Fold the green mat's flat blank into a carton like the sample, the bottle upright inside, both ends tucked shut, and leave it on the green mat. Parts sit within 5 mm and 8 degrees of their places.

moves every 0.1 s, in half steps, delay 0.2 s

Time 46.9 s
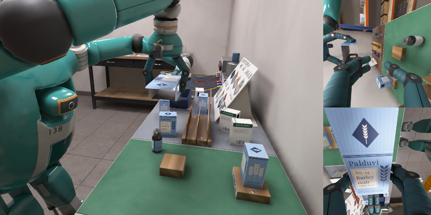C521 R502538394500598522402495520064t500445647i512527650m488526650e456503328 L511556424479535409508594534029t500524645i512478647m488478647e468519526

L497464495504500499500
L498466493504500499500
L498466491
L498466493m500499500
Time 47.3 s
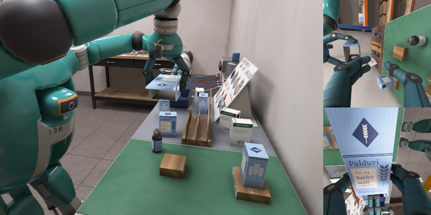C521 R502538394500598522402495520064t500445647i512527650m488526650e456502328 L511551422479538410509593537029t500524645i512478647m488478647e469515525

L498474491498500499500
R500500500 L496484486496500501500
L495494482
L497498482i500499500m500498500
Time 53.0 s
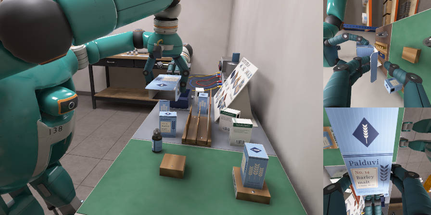C521 R502538394500598522402495520064t500445647i512526650m488526650e456502328 L509544413479535409509594534030t500524645i512477647m488477647e471513522

L497492489t500494498i500505498m500505498
L495482482502500501500t500498499i500502499m500502499
L495486480504502499500t500495499i500504499m500504499
L496494484507500498500t500493498i500505499m500506499
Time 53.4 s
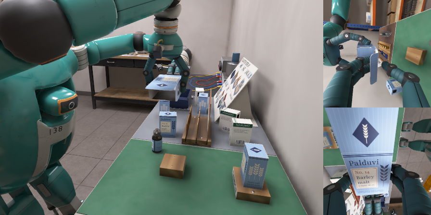C521 R502538394500598522402495520064t500445647i512526650m488526650e456503328 L508544411480529406507596528018t500518645i512483646m488483646e471515522

L498494493511500499500t500492497i500506498
L500488500513500498500i500505499m500505499
L501484504504500499500t500498500i500502500m500501500
L502482507496500501500t500501501i500499501m500499501
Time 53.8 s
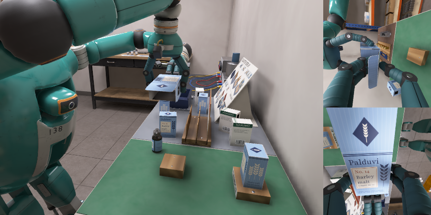C521 R502538394500598522402495520064t500445647i512526650m488526650e456503328 L508542408479534408508594533006t500512643i512488645m488489645e472512520

L503476511507500498500t500502502
L502470513524500495500t500502501i500498501m500498501
L501466511524500495500t500502501i500498501m500498501
L499472504
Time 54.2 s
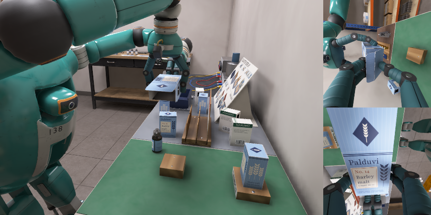C521 R502538394500598522402495520064t500445647i512526650m488526650e456503328 L508538410480538410509593537005t500511643i512489645m488489645e471509520

L498480493491500502500i500499501
L498488487471500506500t500503501i500497501m500496501
L501500498462500508500e501542517
L503510511462500508500t500505501i500496500
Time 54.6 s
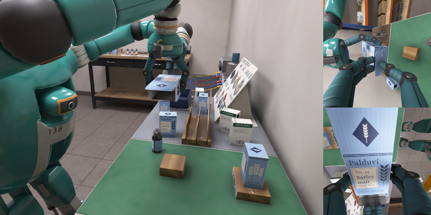C521 R502538394500598522402495520064t500445647i512526650m488526650e456503328 L508532410481545413511589544009t500513644i512487646m488488646e470504519

L502528513462500508500m500498500
L502544507467500507500t500502500i500498500
L500538494
L497524482502500501500
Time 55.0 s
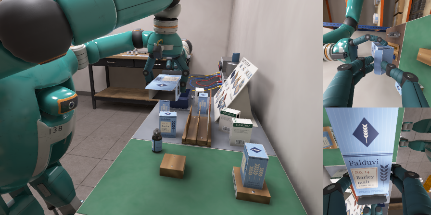C521 R502538394500598522402495520064t500445647i512526650m488526650e456502328 L508534411479518404505598517017t500518645i512484646m488484647e470515523

L495504482518500497500
L498490487522500496500
L498490491
L498498493
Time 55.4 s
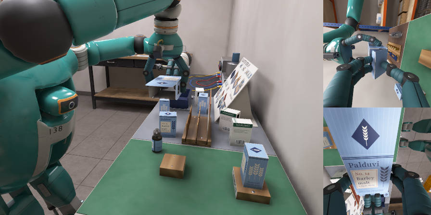C521 R502538394500598521402495520064t500445647i512526650m488526650e456502328 L508539409478516404504599515018t500518645i512483646m488483647e472518522

L500498494496500501500
L499488496491500502500
L498482499496500501500
L499478502502500499500
